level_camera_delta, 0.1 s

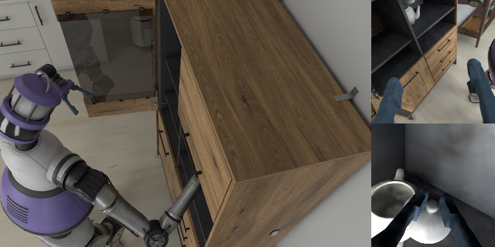R 294 1249 675, 74 44 51, 57 -1 -82, 18. L -404 1193 916, 77 47 -42, -46 -3 -89, 100. Camera 1417, 5 82 57, 100 -6 0

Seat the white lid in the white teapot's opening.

R476499521501495500492
